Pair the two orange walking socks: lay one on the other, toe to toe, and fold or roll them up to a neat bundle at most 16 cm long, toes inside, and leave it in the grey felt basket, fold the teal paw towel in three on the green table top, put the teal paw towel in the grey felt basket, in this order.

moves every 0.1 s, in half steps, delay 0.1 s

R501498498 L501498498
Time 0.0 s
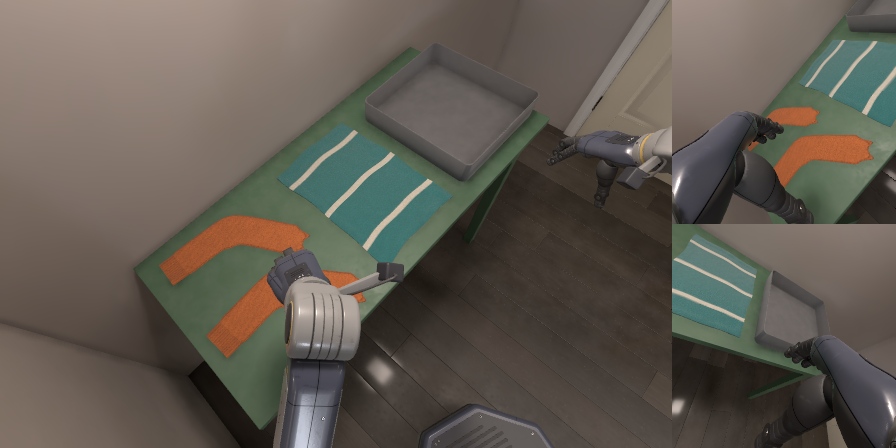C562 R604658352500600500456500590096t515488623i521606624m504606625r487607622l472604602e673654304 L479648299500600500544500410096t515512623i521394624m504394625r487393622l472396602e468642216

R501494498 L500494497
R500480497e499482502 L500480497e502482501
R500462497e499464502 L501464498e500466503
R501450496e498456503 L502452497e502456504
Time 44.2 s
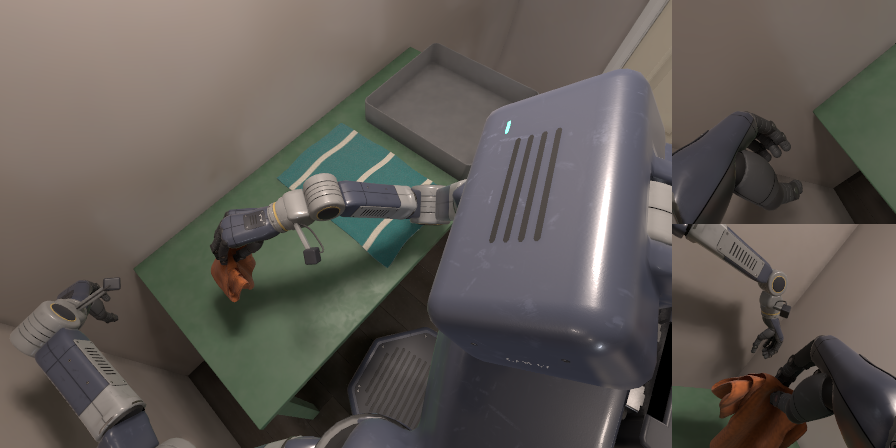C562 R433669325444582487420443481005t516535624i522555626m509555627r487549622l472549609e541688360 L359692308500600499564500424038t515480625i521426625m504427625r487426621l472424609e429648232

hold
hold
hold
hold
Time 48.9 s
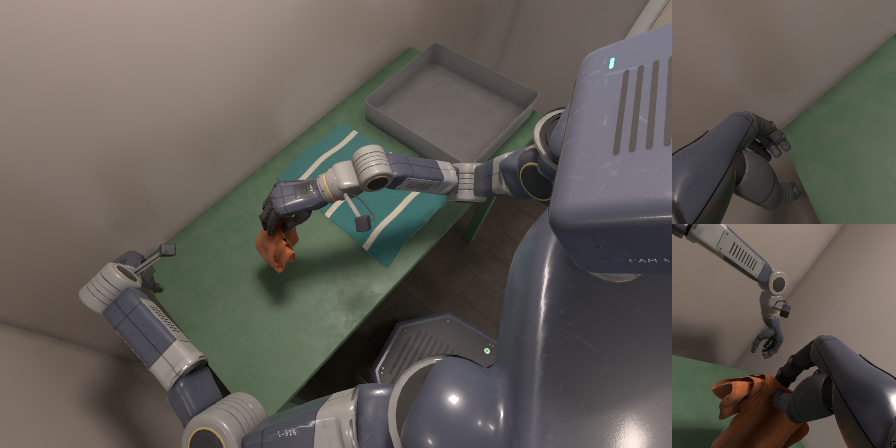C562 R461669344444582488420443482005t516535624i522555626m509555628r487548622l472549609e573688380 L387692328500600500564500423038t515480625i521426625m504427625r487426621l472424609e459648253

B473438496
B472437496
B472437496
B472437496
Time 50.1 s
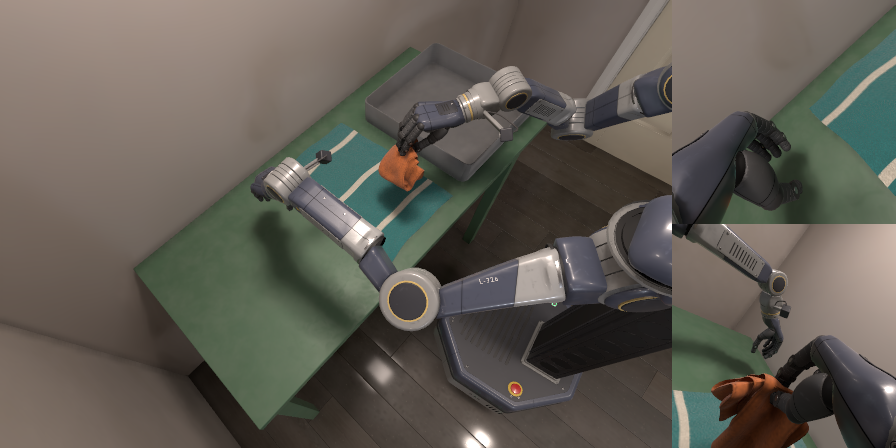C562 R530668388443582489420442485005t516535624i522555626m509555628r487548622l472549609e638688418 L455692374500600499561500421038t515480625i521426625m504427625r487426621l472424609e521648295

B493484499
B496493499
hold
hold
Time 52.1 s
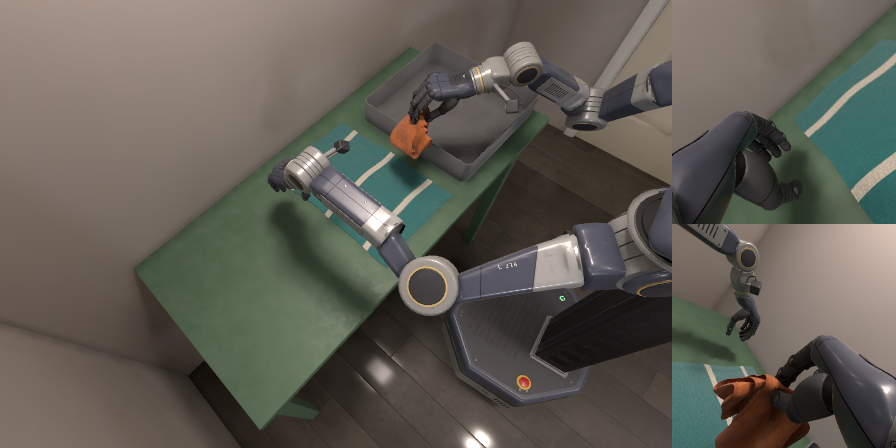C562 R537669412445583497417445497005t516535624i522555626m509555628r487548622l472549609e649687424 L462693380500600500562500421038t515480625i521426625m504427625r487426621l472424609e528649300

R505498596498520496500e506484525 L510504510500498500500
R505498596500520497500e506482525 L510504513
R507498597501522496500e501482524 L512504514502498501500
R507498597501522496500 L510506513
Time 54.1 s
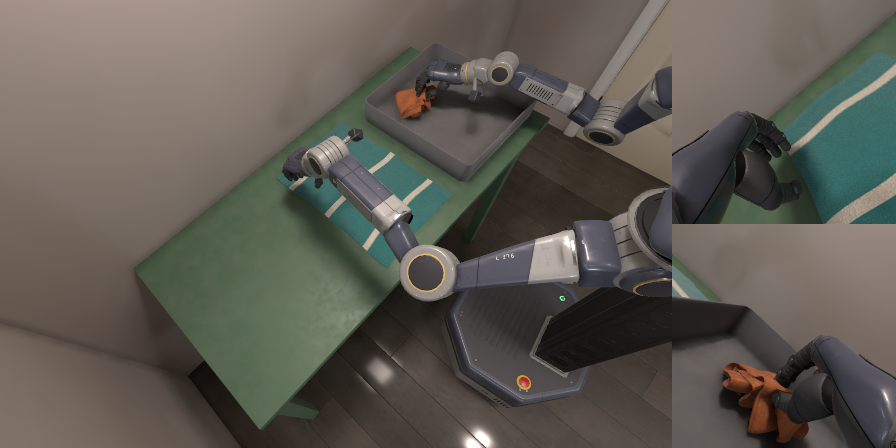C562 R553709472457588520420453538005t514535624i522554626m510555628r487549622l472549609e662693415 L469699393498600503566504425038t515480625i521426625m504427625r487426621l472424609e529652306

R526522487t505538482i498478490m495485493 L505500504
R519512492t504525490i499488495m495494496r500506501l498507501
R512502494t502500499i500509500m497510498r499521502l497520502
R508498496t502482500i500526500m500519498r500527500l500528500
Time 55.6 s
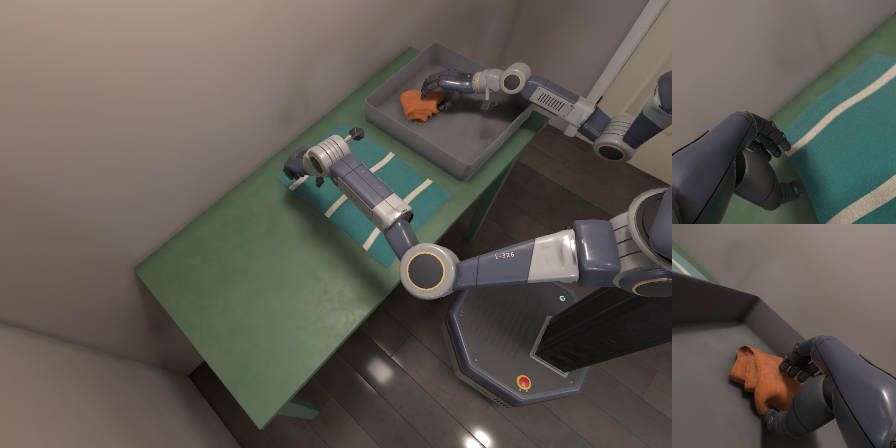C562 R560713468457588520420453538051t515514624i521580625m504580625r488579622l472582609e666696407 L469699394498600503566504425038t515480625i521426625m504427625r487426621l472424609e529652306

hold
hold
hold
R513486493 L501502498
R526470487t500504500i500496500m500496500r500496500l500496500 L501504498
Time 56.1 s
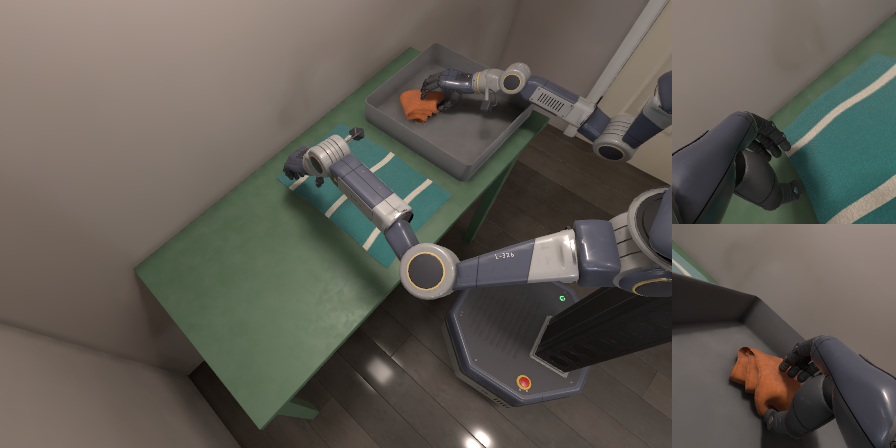C562 R560713468457588520420453538051t515514624i521580625m504580625r488579622l472582609e666696407 L469699394498600503566504425038t515480625i521426625m504427625r487426621l472424609e529652306

R525446481500502497500t500505500i500495500m500495500r500495500l500495500e507500498 L503506500
R515426478495504493500t500505500i500495500m500495500r500495500 L504506498
R496416479493508489500i500498500m500499500r500495500l500495500 L502508497
R473414479491510485500t501514498i500493499m500497500r500499500l500498500 L500510497500498500500
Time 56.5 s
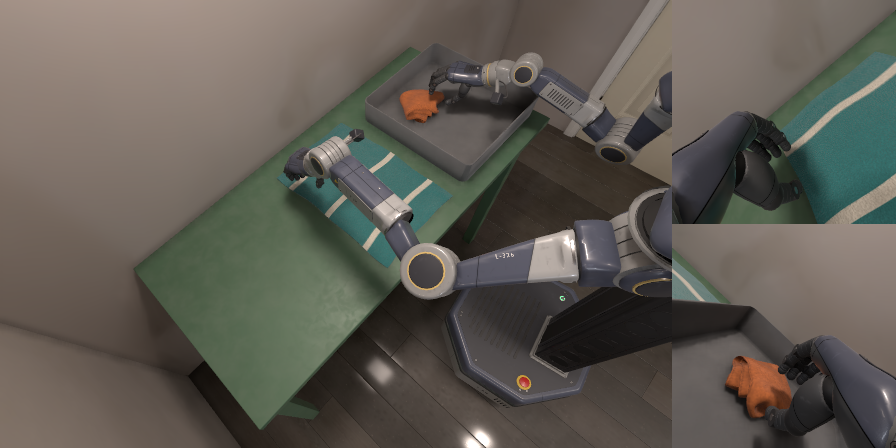C562 R564702464460589519420455540042t515518624i521575625m504575625r488575622l472578609e667696406 L469701394498600503566504425038t515480625i521426625m504427625r487426621l472424609e530653307

R450426473490510484500t500503500i500498500m500499500 L500512500
R432444467491510485500t501512498i500493499m500495499 L501512498
R423468459491510485500t500494501i500503501m500500501 L501512498
R418488455490510487500i500503500m500501500 L502512497
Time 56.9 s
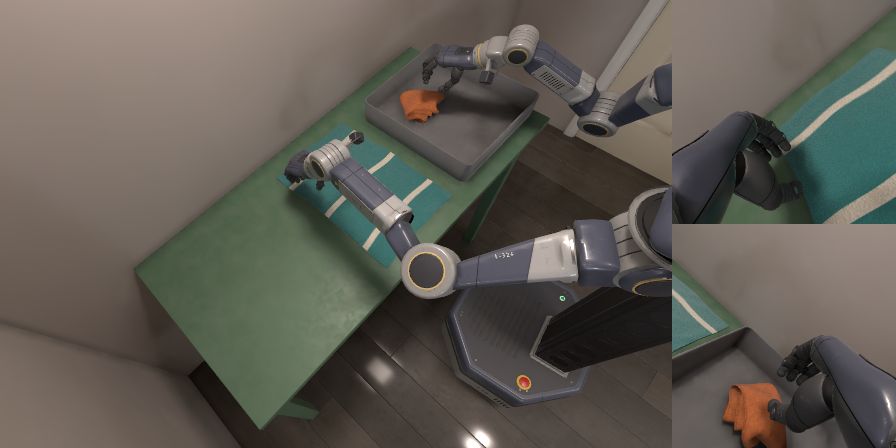C562 R554687459471595515419467548031t515526624i521570625m504573625r488574622l472575609e656688424 L469703394498600503566503425038t515480625i521426625m504427625r487426621l472424609e530654307

R415500453492508488500e412454530 L502510497
R414502454495508491500m500501500e414452518 L501510498
R415502456495508491500 L501510498
R416502454493506489500 L503510500
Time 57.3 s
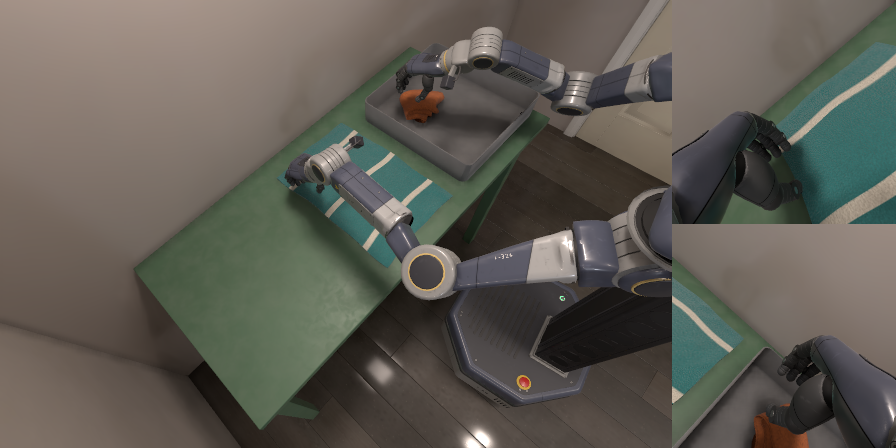C562 R536686449482598511420479556038t515521625i521573625m504573625r488574622l472575609e636678431 L469706394498600503566504425038t515480625i521426625m504427625r487426621l472424609e531655307

R416502454493506489500 L501508498
R416504454495508491500 L503508500
R421520458495508491500 L504508498
R433538465493508492500 L504506498
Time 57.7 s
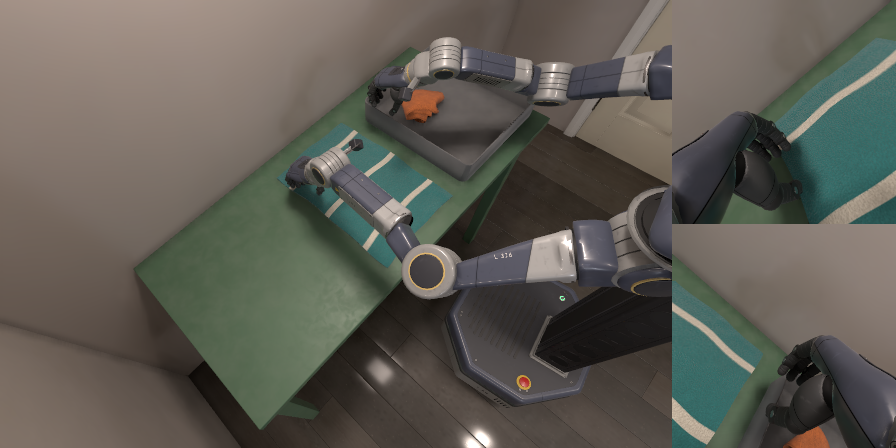C562 R517687439491599507421489561038t515520625i521573625m504574625r488574622l472575609e616667427 L468709394498600503566504425038t515480625i521426625m504427625r487426621l472424609e531656308

R459560478495504493500 L501506498
R485576490497502498500 L503506500
R500576500 L504504501
R503564502500502500500 L504502501
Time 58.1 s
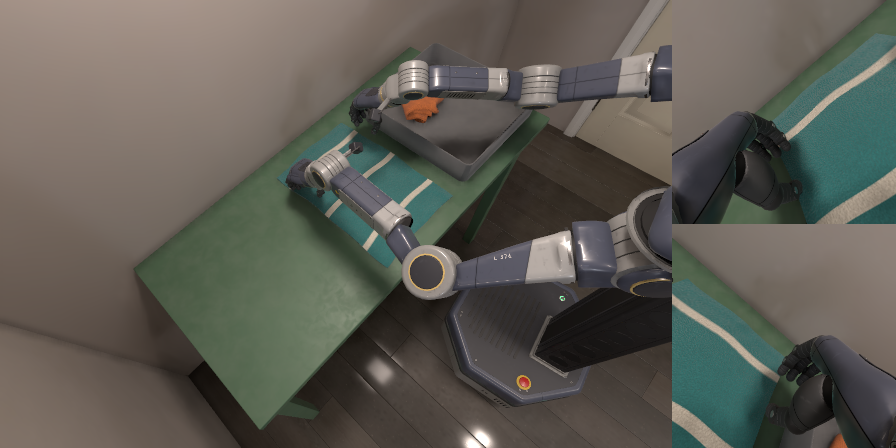C562 R507699433497600503424496564038t515520625i521573625m504574625r488574622l472575609e607663420 L468711393498600503566503425038t515480625i521426625m504427625r487426621l472424609e532657308

R503548502e498504496 L503502500
R503534500500500500500 L501502498e496494505
R504516501
hold
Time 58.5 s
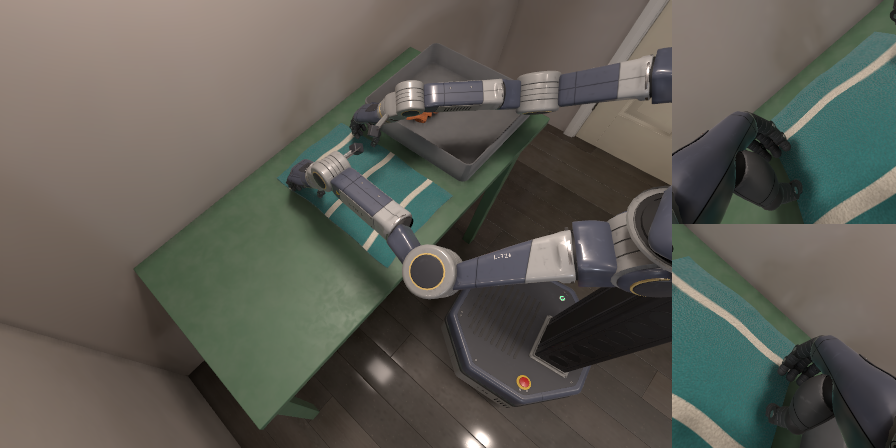C562 R506711433497600503424496565038t515520625i521573625m504574625r488574622l472575609e608665419 L468712394498600503566504425038t515480625i521426625m504427625r487426621l472424609e531657308

R503498500
hold
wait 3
L506498499
hold
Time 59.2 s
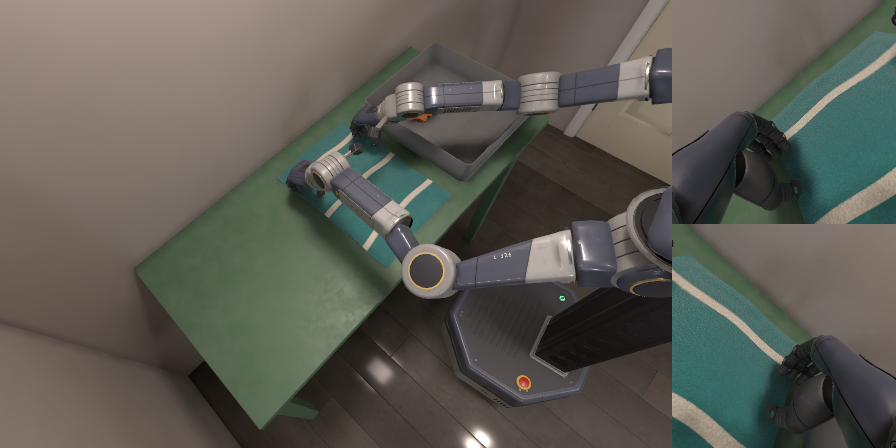C562 R507712433497600503424496565038t515520625i521573625m504574625r488574622l472575609e608665419 L468712393498600503566504425038t515480625i521426625m504427625r487426621l472424609e531657308

hold
hold
R503514500 L503512500
R503528500 L501528498
R503532500498500499500 L501530498
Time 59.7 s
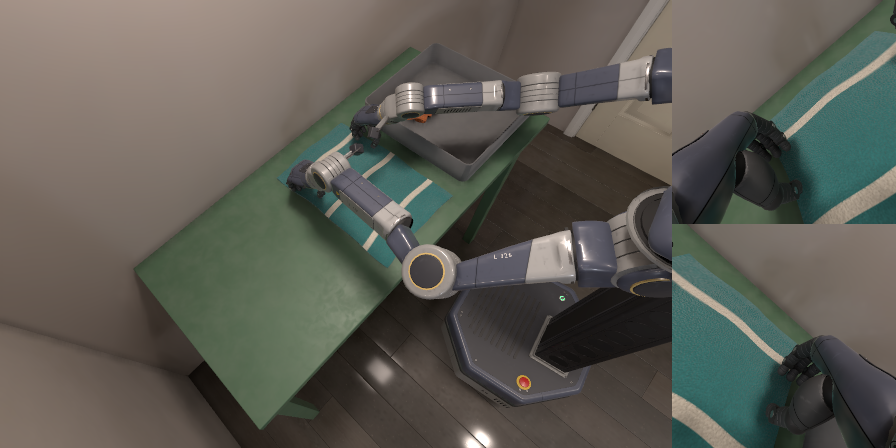C562 R506713433497600503424496565038t515520625i521573625m504574625r488574622l472575609e608666418 L469713393498600503566504425038t515480625i521426625m504427625r487426621l472424609e532657308

R503526500 L500524497499500502500
R504516498 L501516498
R504508498t500505500i500497500m500496500r500496500l500496500 L503508500t500494500i500505500m500504500r500504500l500504500
R505506497t500505500i500496500m500495500r500495500l500495500 L507506498m500505500r500505500
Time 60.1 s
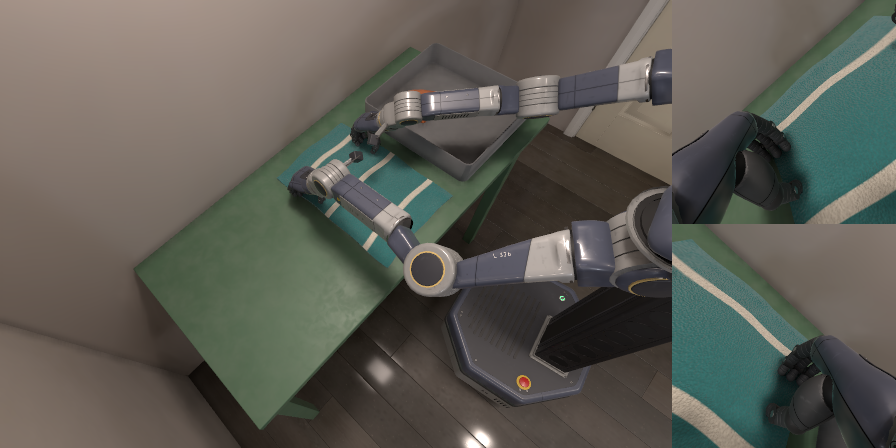C562 R506718433498600502424497565038t515521624i521573625m504574625r488574622l472575609e608666417 L468718393497600502566503425038t515480625i521427625m504427625r487426621l472424609e533659309

R507508498t500505500m500495500r500495500l501495500 L507506495t500493500i500506500m500505500r500505500l500505500
R507508498t500505500i500496500m500495500r500495500l501495500 L507506495t500493500i500506500m500505500r500505500l501505500
R507506498t500505500i500496500m500495500r500495500l500495500 L505506497i500506500m500505500r500505500l501505500
R507506498t501505500i500496500m500495500r500495500l500495500 L505506494t500493500i500506500m500505500r500505500l500505500
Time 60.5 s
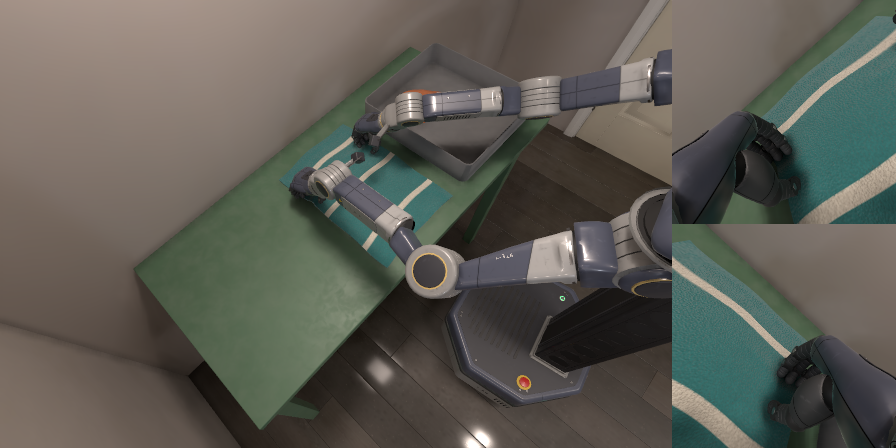C562 R507718432498600502424497565029t514525625i521569625m504568625r488568622l473570609e608667417 L469718392497600502566504425027t515475625i521433626m504432625r487432621l472430609e533659309

R508506496t501505500i500496500m500495500r500495500l500495500 L506506492t501493499i500506500m500505500r500505500l500505500
R510506497t501505500i500496500m500495500r500495500l500495500 L506506492t501493499i500506500m500505500r500505500l500505500
R510506497t501505500i500496500m500494500r500495500l500495500 L507506495t500493499i500507499m500505500r500505500l500506500
R508506496t501505500i500496500m500494500r500495500l500495500 L507506495i500507500m500505500r500505500l500506500
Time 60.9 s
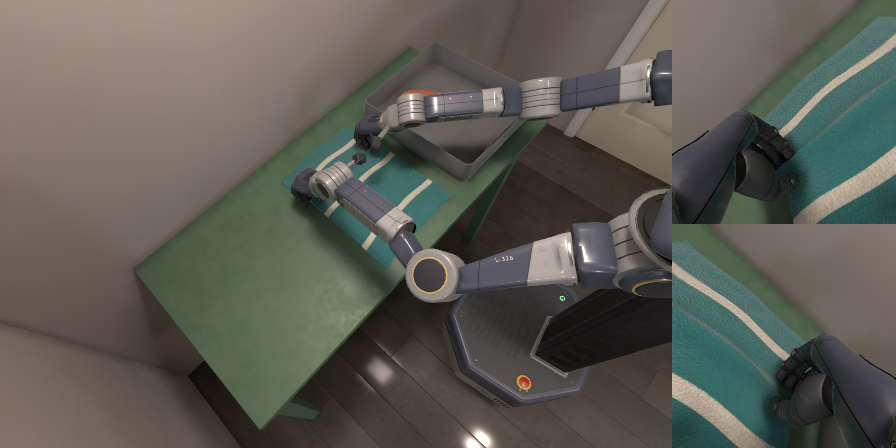C562 R508718431498600502424497565018t514530625i521564625m504562626r488562622l472563609e609668417 L470718391497600502566504425014t515469625i521439626m504439625r487438622l472436609e533660307

R508506496t500505500i500496500m500494500r500495500l500494500 L508506493t500495500i500506500m500505500r500505500l500506500
R508506496t500505500i500496501m500494500r500495500l500494500 L507504491t500495500i500507500m500505500r500505500l500506500
R508506496t500506499i500496500m500494499r500495500l500494500 L507506491t501495500i500508499m500506500r500505500l500506500
R510506497t501506500i500494500m500493499r500495500l500494500 L506506492t500494500i499508498m500506500r500505500l500506500
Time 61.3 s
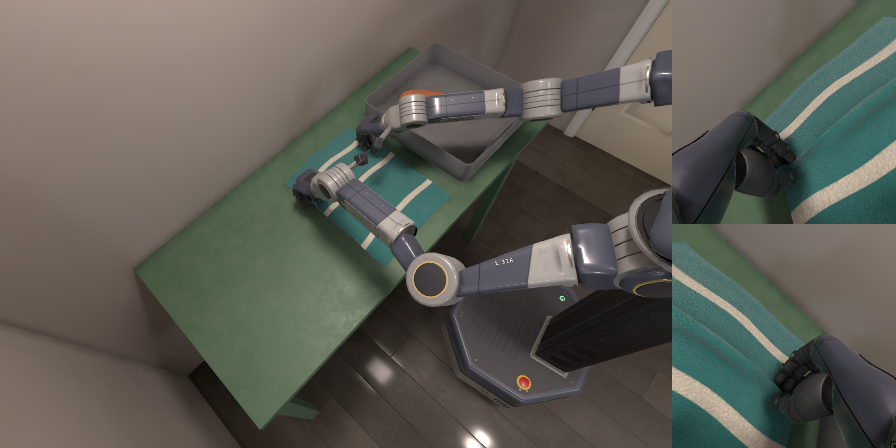C562 R509718431497600502424497565008t514535625i521560626m504557626r488556622l472556609e610669417 L471718391497600503566504425005t515464625i522445627m504444626r487444622l472443610e533661305

R510506497t501506500i500493500m500493499r500494500l500494500 L506506492t500492499i499507498m500507499r500505500l500506500
Rt501506500m500498499r500494500 Lt501489497i499508497m501504498r500506500
Rt500503499i500491498 Lt503474490i498516494m501508496
Rt501510497m500494498 Lt505462481i497523489m501512494
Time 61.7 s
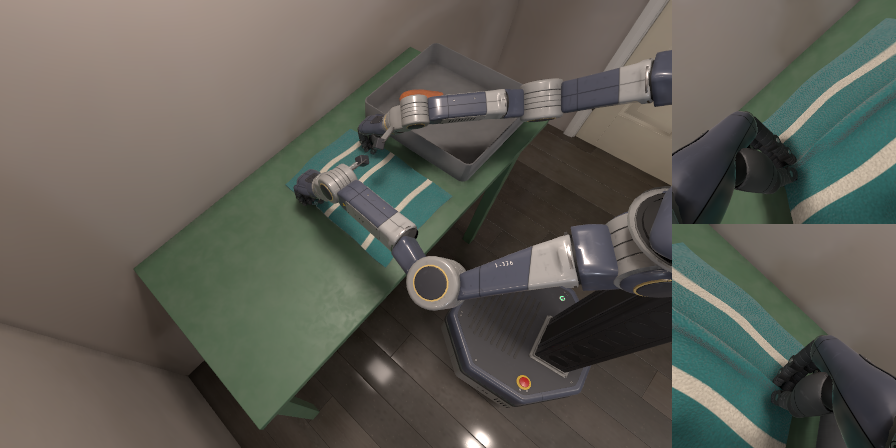C562 R510718430497600502424496565002t515538626i521556627m504554627r487549622l472549610e611670417 L471718390497600503566504425002t515464626i522448626m503447627r487451622l472451610e533661304

R507506498t502524490i499485494m501490496 L504504495t505459478i497526487m501513493
R509496495500502500500t504537482i498479490m501487494 L507494491500500500500
R515484491t505541478i498477489m501487493 L512482489
R517468488502500501500 L517466485502500501500
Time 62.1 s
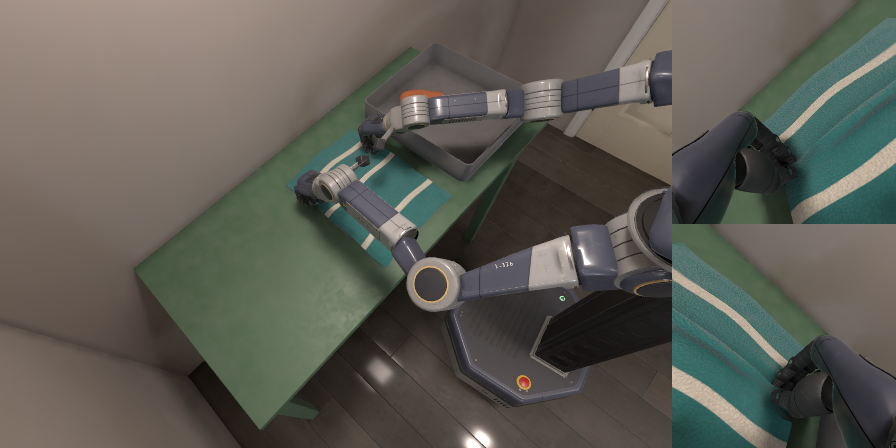C562 R510718429497600502424496565000t515539625i521553626m504553627r488547622l472548609e611670417 L472718390497600503566504425000t515462625i521448626m504448626r487453622l472451610e533662303

R518456484 L521454483e495492471
R518454484500500503500t505539478m504489494 L522456485502500501500e496490473
R516462487i498476488 L517464488502500501500e496492482
R509480492500500500500i498476489m502488494 L509478495
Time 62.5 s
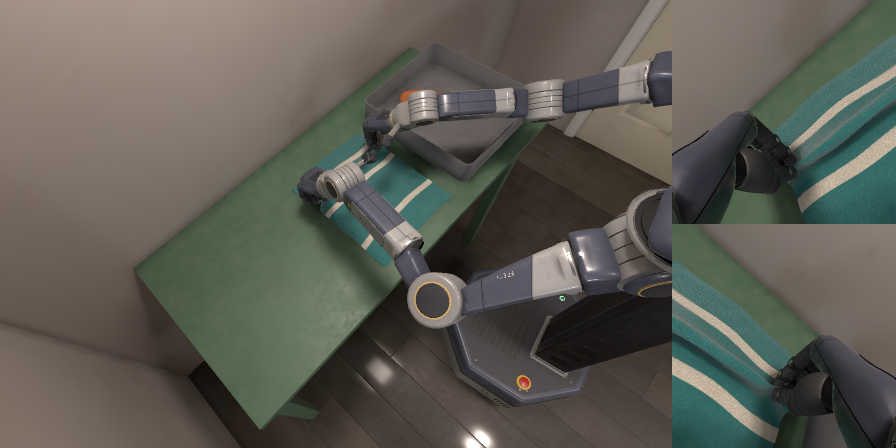C562 R513710426496600503424495565000t515541625i521554626m503551626r488547622l472548609e614672419 L475710386496600504566506425000t515462625i521448626m504448626r487453622l472451610e533661296

L504492498
hold
R503498500
hold
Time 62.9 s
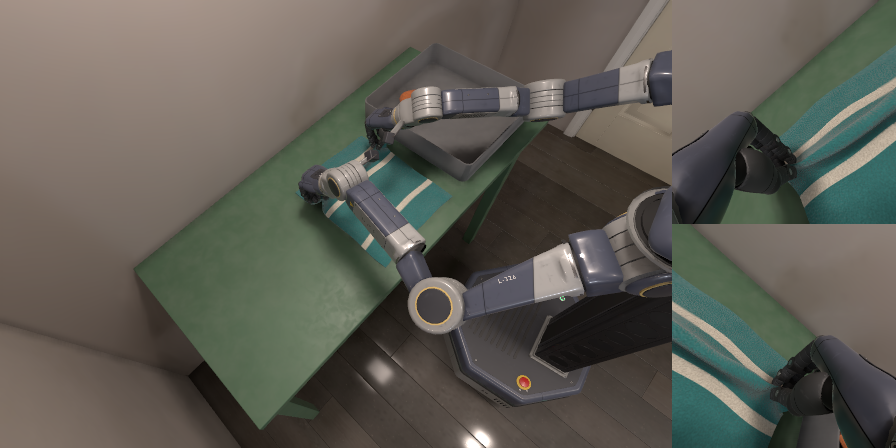C562 R514708425496600503424495565000t517540625i521554627m505551626r488547622l472548609e614672419 L476708386496600504566506425000t515462625i521448626m504448626r487453622l472451610e533660294

hold
R505498497 L507496498
R521492481502500501500 L522490482
R540484463503500502500 L540484463502500501500
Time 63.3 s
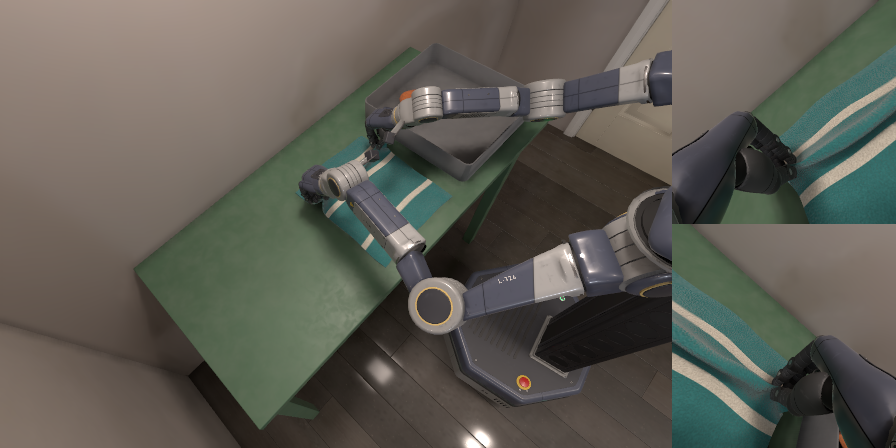C562 R514707425496600503424495565000t517540625i521554627m505551626r488547622l472548609e614672419 L476707385496600504566506425000t515462625i521448626m504448626r487453622l472451610e533661294

R555478449503500502500e530526501 L555480447503500502500
R564480441503500502500e532528498 L566482440503500502500
R565490437503500502500e534532489 L568490437503500502500
R567502435503500502500e536534483 L567500435503500502500
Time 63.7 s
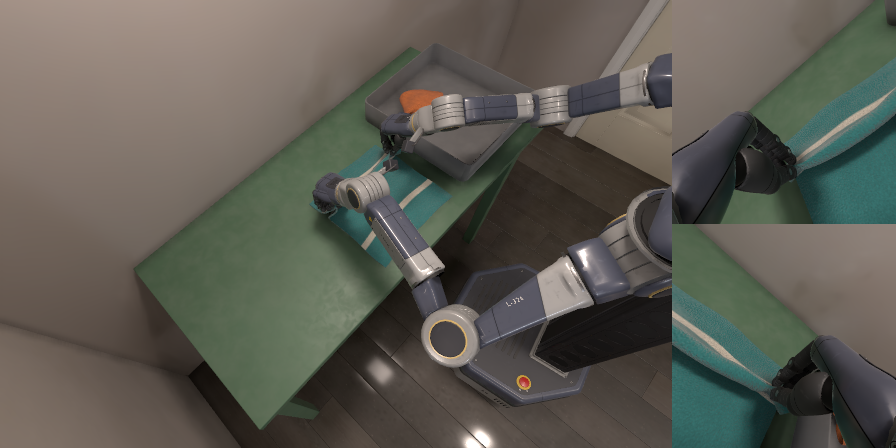C562 R525704415493600506424491565000t517540625i521554627m505551626r488547622l472548609e621678419 L487704375494600506566509425000t515462625i521448626m504448626r487453622l472451610e539666281

R565510437503500502500e539536480 L565510437
R567516438503500502500e539536477 L567518438502502501500e567534441
R566524440503500502500e541534474 L567524438503502502500e578534444
R562530442e542532472 L563528440e584530449
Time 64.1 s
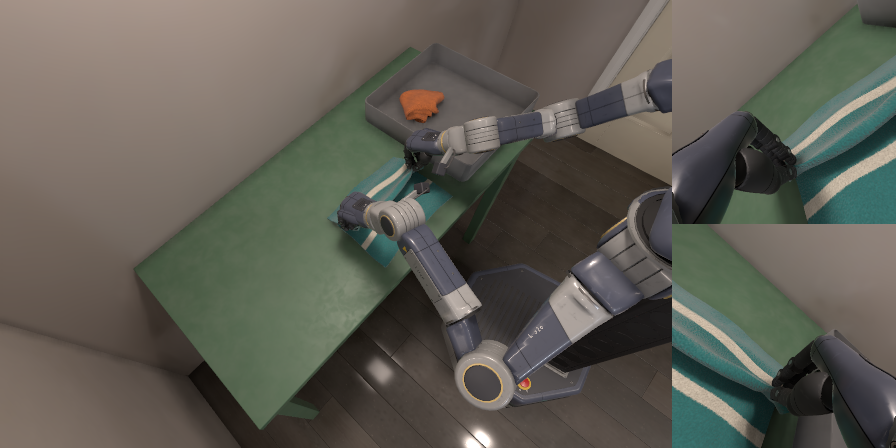C562 R539705401491599508425488564000t517540625i521554627m505551626r488547622l472548609e629686414 L501705361492599509566512426000t515462625i521447626m504448626r487453622l472451610e553674266

R554534448e540526473 L555534449500500500500e577524461
R544534458500500500500e536522477 L546536458e568516469
R535530469e529516482 L535530469e551510477
R525522479500500500500t503539479l500501500 L525520479500500500500t505461479i497525488m501511494r500499500e535504482
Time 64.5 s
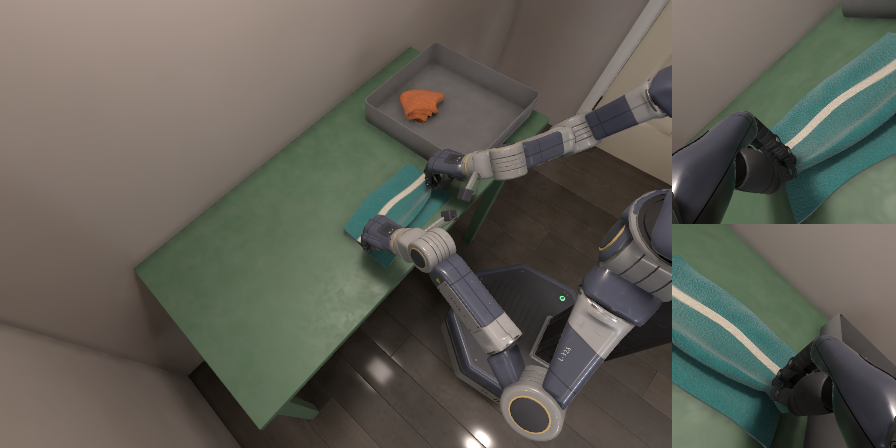C562 R550712389489599509425486564000t517540625i521554627m505551626r488547622l472548609e638692408 L513712350491599510566514426000t515462625i521447626m504448626r487453622l472451610e571680257

R514508488t501527487i498486494m499496496r499506501l499505501 L516508487t503473487i498516493m501504497r499494501l499495500
R509498495t499502497i499503498m499511500r499516501l498515501 L508498493t501497497i500497499m500491499r499483502l498483501
R505494497t498484499i500515499m499517500r500523500l500522500 L505494497t500514499i500485500m500486499r500482500l500477500
R504494498t498480500i501517500m500515500r500518499 L504494498t501518500i501481499m500486500r500480500l501482500
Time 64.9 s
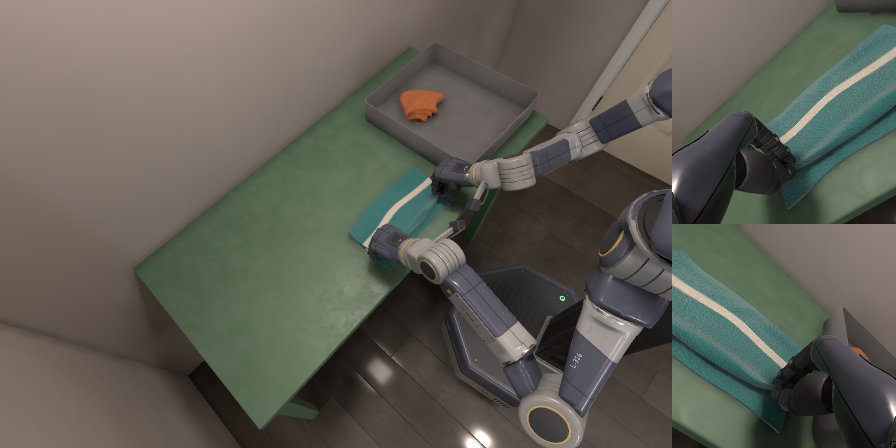C562 R554715386489599509425486564002t516540624i520557626m504556625r487557623l470558611e641694406 L516715346491599511566514426002t515462624i521445626m504443625r486443623l470441610e576680254

R504494498t499480500i501516499m500513499r501510499l501509499 L504494498t500519500i500482498m500486500r501490499
R504494498t500492500i500506499m500506499r501504499l501505499 L504494498t500508500i500492499m500493500r501494499l501496499
R504496498t500499500i500500499 L504496498t500501500i500499500
Rr500501500 Lm500500501
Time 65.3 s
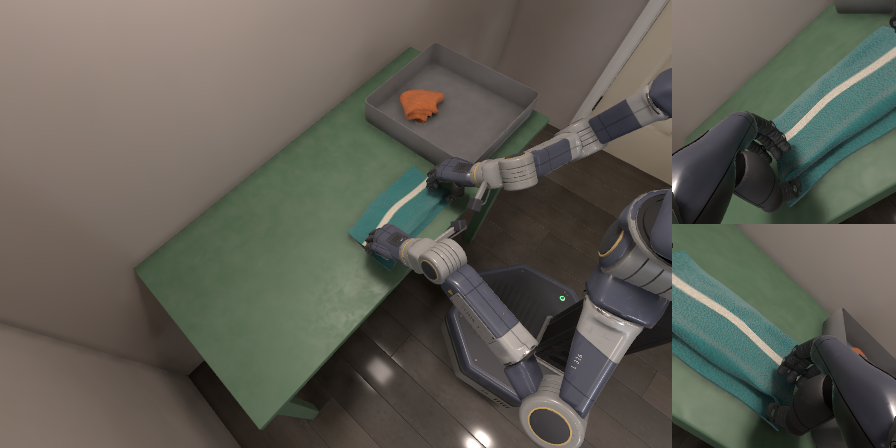C562 R554714386490599509425486564036t515521624i521573625m504571625r488571622l472571609e641694406 L516714346491599510566514426036t515480624i521427625m504429625r487429622l472428610e576680254

hold
hold
R506484499503500505500t500497500i500504500m500504500r500504500l500504500 L504484498505500504500t500503500i500496500m500496500r500496500l500496500
R508470496508500509500 L508468496508500509500
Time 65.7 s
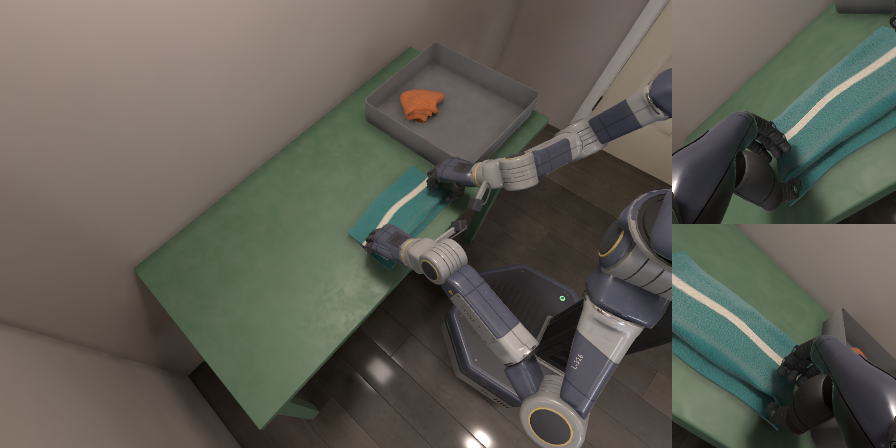C562 R554713386489599509425486564035t515522624i521571625m504571625r488572622l472574609e641694406 L517714346491599511566514426034t515478624i521428625m504428626r488428621l472426609e576680254

R509464495508500512500t500497500 L509460495510502510500t500503500i500497500
R509464495508500512500 L509464495509502507500
R505478497 L505478497506500505500
hold
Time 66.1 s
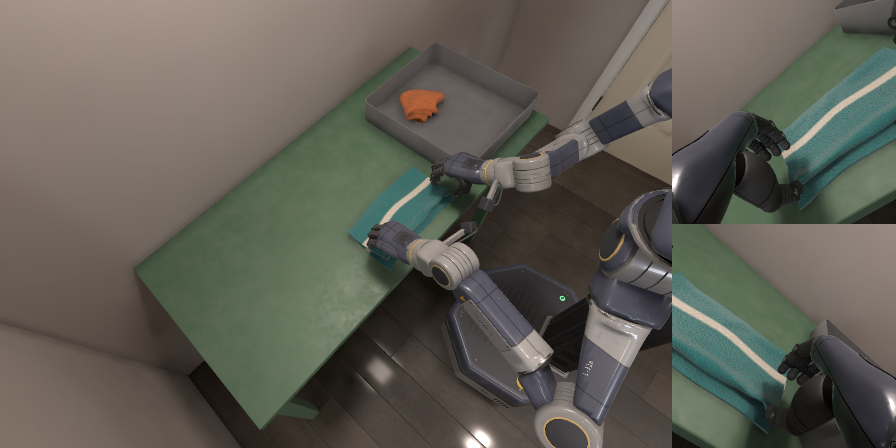C562 R555706385481597515426476563041t515519624i521575625m504575625r488576622l472578609e641694406 L518706345484597518564524427041t515481624i521425625m504425626r488424621l472423609e580679251

hold
hold
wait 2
R503498502
hold
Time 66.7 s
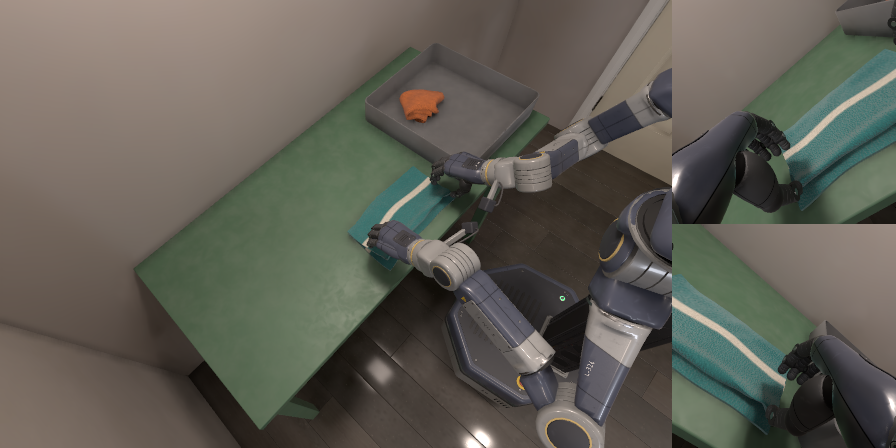C562 R555706385481597516426476563042t515519624i521575625m504575625r488576622l472578609e640694406 L518706345484597518564524427041t515481624i521425625m504424626r488424621l472423609e581679250

R504500501
hold
hold
hold
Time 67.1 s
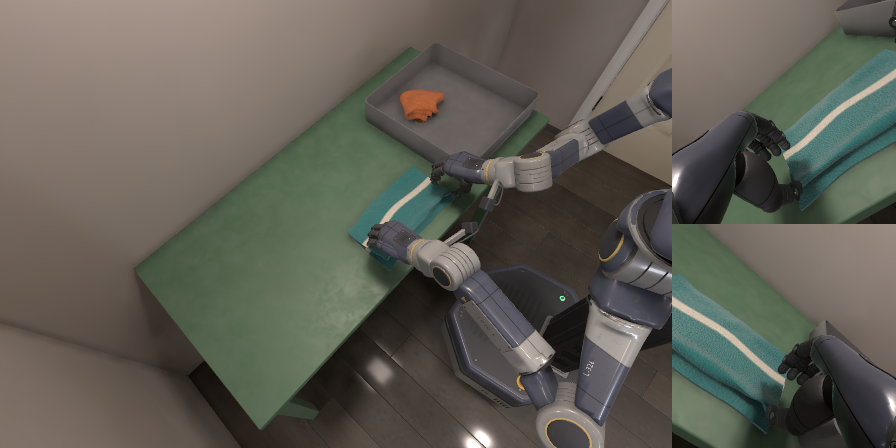C562 R555706385481597516426476563042t515519624i521575625m504575625r488576622l472578609e641694406 L518706345484597518564524427041t515481624i521425625m504424626r488424621l472423609e581679250

R501516498 L506516499e499492492
R500534497 L507534501e496484486
R494542501 L502542504e487486490
R491540505 L495540509e481490498
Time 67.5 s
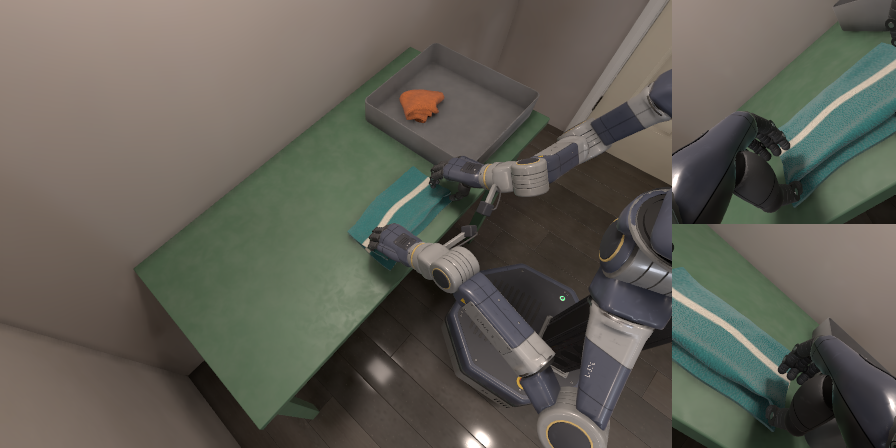C562 R555711384482597516426476563042t515519624i521575625m504575625r488576622l472578609e643695405 L518711345484597518564524427041t515481624i521425625m504424625r488424621l472423609e581677249

R487528513 L490530515e479498507
R486516517498500499500 L488516518498500499500
R489516514490500490500 L490514513489500491500
R495518506484500482500t500505500i500497500m500496500r500496500l500495500 L495516506482500484500t500495500i500504500m500505500r500504500l500505500
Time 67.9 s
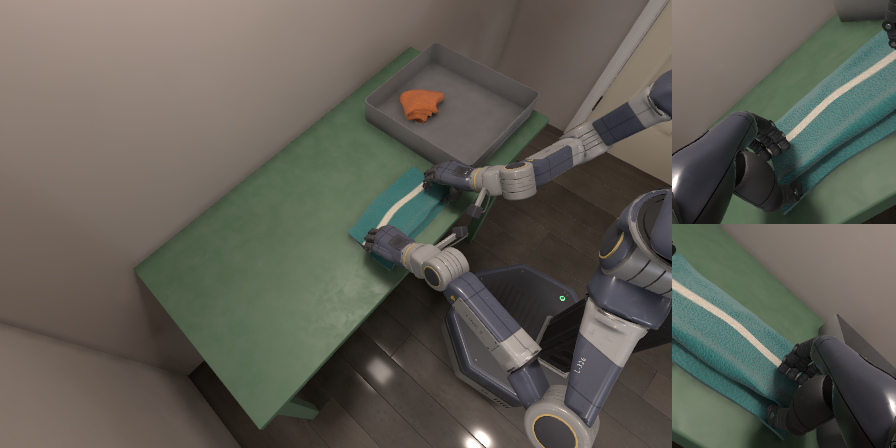C562 R552717387483598514426478563042t515519624i521575625m504575625r488576622l472578609e644695405 L515717348485598517564522427041t515481624i521425625m504424625r488424621l472423609e576676250

R502512501i500496500r500495500 L499512502i500505500r500505500
R504510498498500499500m500496500r500495500l500494500 L504510498498500499500m500505500l500505500
R508508496503500502500t501504500i500496500m500496500r500495500l500495500 L508508493502500504500t500496500i500505500m500506500r500505500l500505500
R508508496505500504500t501504500i500496500m500496500r500495500l500495500 L508508493503500505500i500505500r500505500l500505500
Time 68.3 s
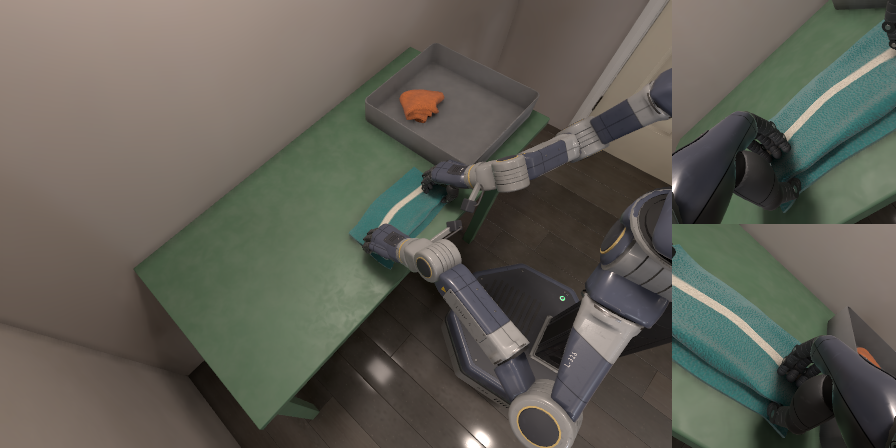C562 R552718387489599509425486564035t514522624i521573625m504572625r488571622l472572609e641694406 L516718348491599511565514425033t515477624i521428625m504428626r488429621l472428609e570675252

R508508496506500505500t500503500i500496500m500496500r500495500l500495500 L505508494505500504500t500497501i500505500m500506500l500505500
R508508496506500505500t500503500i500496500m500495500r500495500l501495500 L505508494505500504500i500506500m500506500r500505500l500505500
R508510496503500505500t500503500i500496500m500495500r500495500l501495500 L505508494505498504500t500497500i500506499m500506499r500505500l500505500
R507510495503500505500t500503500i500496500m500495500r500495500l500495500 L505510494505498504500t500496500i500506500m500507499r500505500l501505500
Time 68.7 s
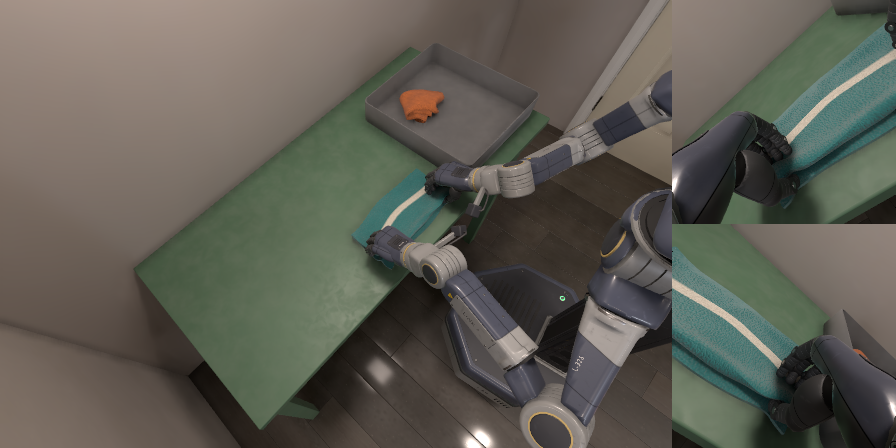C562 R553718386485598512425481564027t515527624i521569625m504568625r488565622l472565609e643695405 L516718347487598514565519426024t515473624i521434626m504433626r488435621l472434609e574676251

R507510495505500504500i500495500m500495500r500495500l500495500e508502499 L505510494505500504500t500496500i500506500m500507499r500505500l501505500
R508510496505500504500t501502501i500495500m500495500r500495500l500495500 L505510494505500504500i500505500r500505500l500505500e511492486
R507510498505502504500t501502501i500495500m500494500r500494500l500495500 L505510494505500504500t500496500i500507499m500506499r500505500l500505500e507488485
R508510496505502504500t500502501i500494500m500494500r500494500l500495500 L505510494503500505500t501496500i500507499m500506499r500505500l500505500e508490486
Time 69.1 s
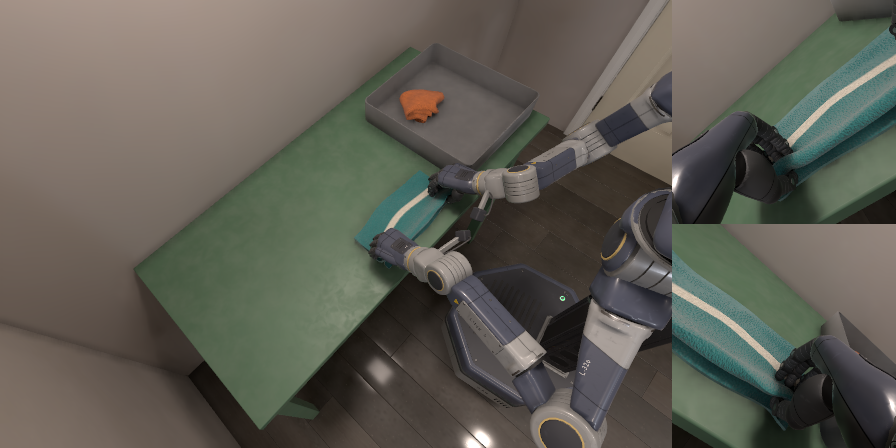C562 R554718385481597515426476563018t515531624i521564626m504563626r488559622l472559609e646695404 L517718346484597518564524427015t514469624i521438626m504438626r488441622l472441609e577676249

R508510496505500504500t500503501i500494500m500494500r500494500l500495500 L505510494503500505500t501496500i500507499m500506499r500505500l500505500e509492489
R507512498505500504500t500503500i500493499m500493499r500494499l500495500 L505510494503500502500t501496500i500503499m500502499r500505500l500505500e509492489
R505512497t500504500i500492499m500497499r500493499l500495500 Lt501495500m500501499r500506500l500505500e507496495
R504512498t500505500i500492499r500493499l500495500 Lt501495500r500506499l500505500
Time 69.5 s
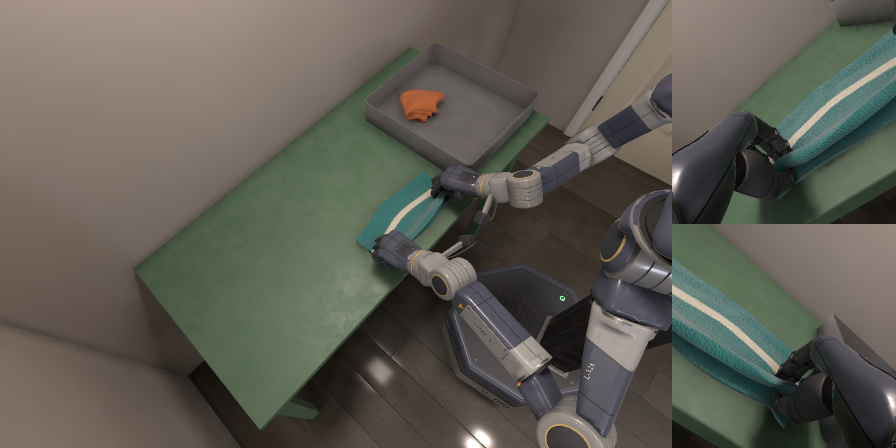C562 R554718385478596518427471562010t515534624i521560626m504560627r487553622l472553609e648696403 L518718346481596521563529428011t514466624i522439626m504439626r488446622l472447609e579673246

Lt501494498i499507498m500504498r500501499l500499500
R502508501t501507498i499493498m501494498r501499499l501502500 L498508499t503480492i499515495m501509497r500500499
R495494506t502522491i498485494m501489496r501499499l501502500 L493494505t504468484i498522491m501513495e480490499
R489474514498500499500t504534483i498478490m501486494l500501500 L486472512498498499500t505464481i498524490m501514494e463484501
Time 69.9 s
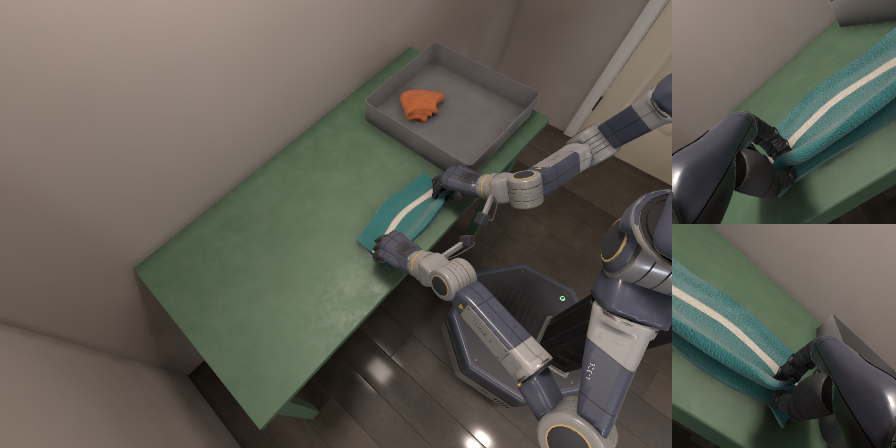C562 R554718385478596518427471562008t515536625i522557627m504559626r487550622l473551609e648696403 L518718346481596521563528428008t515463624i522440626m504439626r487447622l472447609e579673246

R481452521497500498500t505537480i498478489m501486494 L481450518497498498500e450482509
R479436524497500498500t505536481 L480436522497500498500e443480514
R483438522498500496500 L483436522497500498500r500503499
R488448516i498479490 L488448518
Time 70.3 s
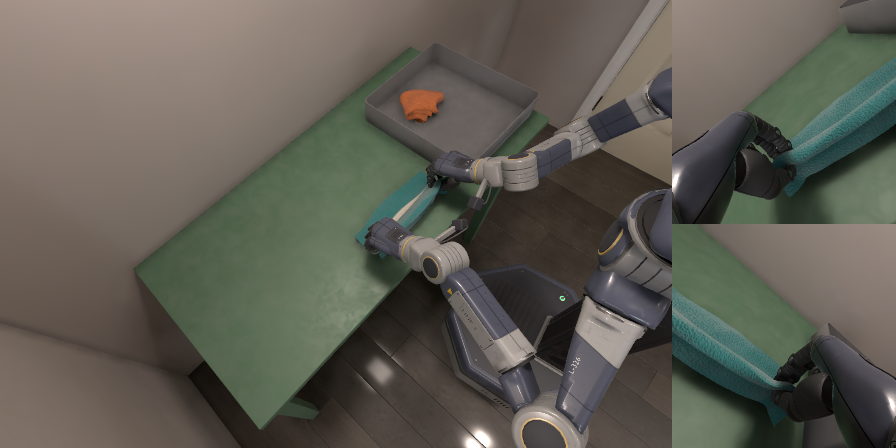C562 R550707389480597517427474563003t516538624i522555626m505557626r488549622l472551609e640693407 L513707350483597519564525428004t516461623i524443626m505441626r487446622l472447609e568669247

R494470508498500499500t504536481 L494470511
Rr500499500
R503498500i498478490
R503498500l500499500
